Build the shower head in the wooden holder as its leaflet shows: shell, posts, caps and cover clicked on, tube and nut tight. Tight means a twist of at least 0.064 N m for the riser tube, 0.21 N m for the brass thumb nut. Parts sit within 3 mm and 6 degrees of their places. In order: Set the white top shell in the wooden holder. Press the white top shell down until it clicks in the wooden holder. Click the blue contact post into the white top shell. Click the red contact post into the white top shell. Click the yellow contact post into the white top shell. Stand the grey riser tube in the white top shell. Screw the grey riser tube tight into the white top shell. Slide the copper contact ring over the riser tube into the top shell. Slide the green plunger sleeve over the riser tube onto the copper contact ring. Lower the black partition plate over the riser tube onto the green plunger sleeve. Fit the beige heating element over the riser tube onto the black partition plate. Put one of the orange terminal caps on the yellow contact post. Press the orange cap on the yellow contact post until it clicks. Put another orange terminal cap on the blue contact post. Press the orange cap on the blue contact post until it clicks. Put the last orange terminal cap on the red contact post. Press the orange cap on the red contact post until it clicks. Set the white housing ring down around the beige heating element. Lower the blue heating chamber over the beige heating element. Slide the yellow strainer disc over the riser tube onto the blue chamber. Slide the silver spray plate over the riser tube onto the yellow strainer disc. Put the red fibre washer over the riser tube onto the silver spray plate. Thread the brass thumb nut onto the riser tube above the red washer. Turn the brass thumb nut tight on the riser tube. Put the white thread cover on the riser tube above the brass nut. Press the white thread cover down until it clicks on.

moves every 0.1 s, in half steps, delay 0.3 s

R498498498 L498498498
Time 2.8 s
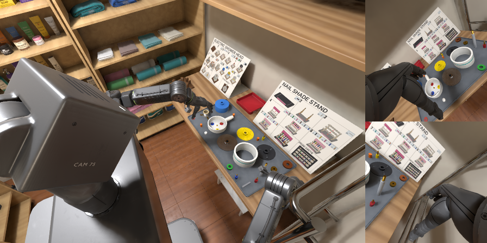C549 R577683317500600500593500536081t513490603i518589604m503590605r489590602l476588586e513660248 L504663406500600500407500464081t513510603i518411604m503411605r489410602l476412586e406623396

hold
Li501500500r500509501l500502501
Lm501500500r500536496l502520506
Li502500500m502500500r502554473l505545497
Lr502543457l506551473
Lr502519463l503531461
Ll501510471
Ll501500489
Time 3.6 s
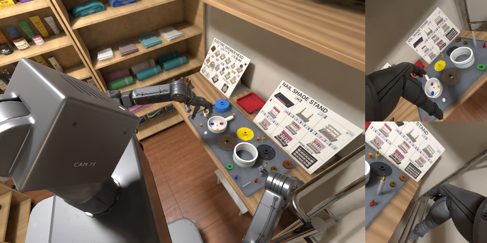C549 R577683317500600500593500536081t513490603i518589604m503590605r489590602l476588586e513660248 L504663406500600500407500464081t513510603i519411604m504411605r490448596l478435591e406623396

Lr500500495l501500495
R499504496 L499502496
R499514496e500514500 L499512496e502514500
R499522496e502522500 L499520496e502522500
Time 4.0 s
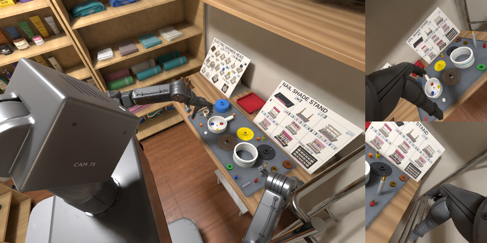C549 R577683317500600500593500536081t513490603i518589604m503590605r489590602l476588586e513660248 L504663406500600500407500464081t513511603i520411604m505411605r491467559l482468554e406623396

R498520498e502524502 L498520498e502524502
hold
hold
hold
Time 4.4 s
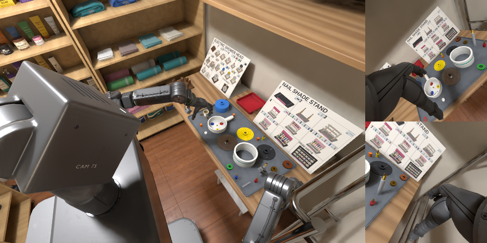C549 R577685317500600500593500536081t513490603i518589604m503590605r489590602l476588586e513662248 L503665406500600500407500464081t513511603i520411604m505411605r492467555l482467550e406625396

hold
B500501499
B500506495
B499513490
B498520484
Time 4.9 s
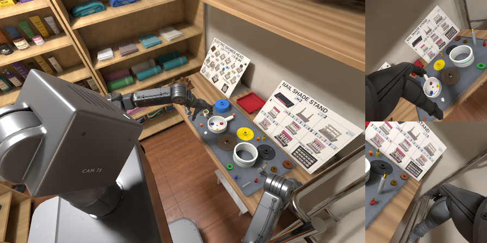C549 R577686317500600500593500536081t513490603i518589604m503590605r489590602l476588586e513664248 L504666406500600500407500464081t513511603i520411604m505411605r492467555l482467550e406627396

B498526478
B498532473
B498538469
B497544464
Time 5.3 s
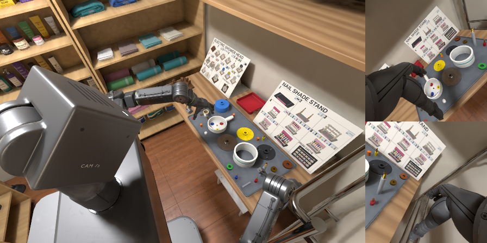C549 R575686317500600500595500532081t513490603i518589604m503590605r489590602l476588586e508664253 L506666409500600500405500468081t513511603i520411604m505411605r492467555l482467550e409627405

B497548460
B498552457
B498555455
B497557452
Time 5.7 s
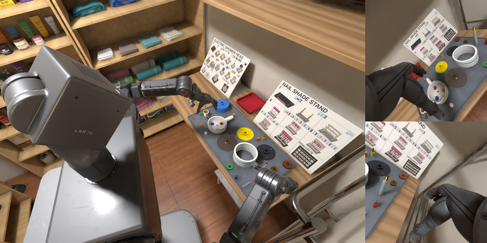C549 R572686320500600500597500522081t513490603i518589604m503590605r489590602l476588586e498664263 L512666418500600500402500478081t513511603i520411604m505411605r492467555l482467550e416627425

B497559451
B498560451
B498560451
B497559451
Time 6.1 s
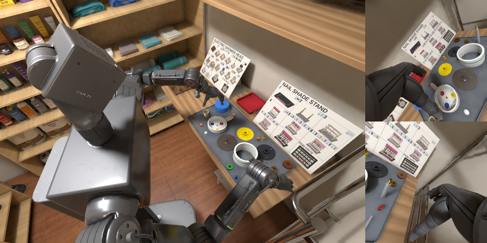C549 R567686324500600500600500508081t513490603i518589604m503590605r489590602l476588586e486664278 L522666430500600500400500492081t513511603i520411604m505411605r492467555l482467550e428627450

B497557453
B497554455
B498550458
B498546461
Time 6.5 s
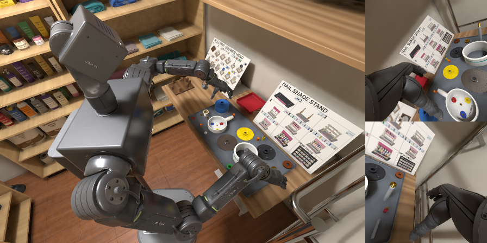C549 R564686329500600500600500493081t513490603i518589604m503590605r489590602l476588586e476664295 L535666440500600500400500507081t513511603i520411604m505411605r492467555l482467550e445627474

B498542465
B497537470
B498531475
B498524480
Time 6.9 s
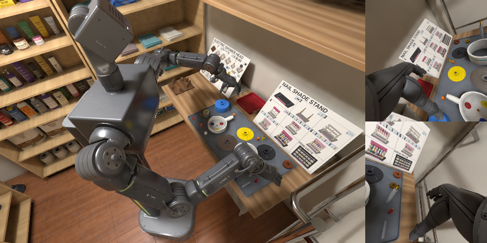C549 R561686332500600500598500482081t513490603i518589604m503590605r489590602l476588586e472664306 L545666446500600500402500518081t513511603i520411604m505411605r492467555l482467550e457627488

B499517486
B499510491
hold
hold
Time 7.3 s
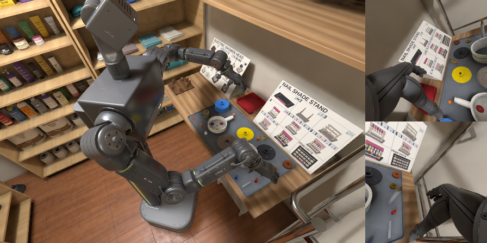C549 R560686336500600500597500474081t513490603i518589604m503590605r489590602l476588586e468664316 L553666451500600500403500526081t513511603i520411604m505411605r492467555l482467550e468627499

R496498497
hold
hold
hold
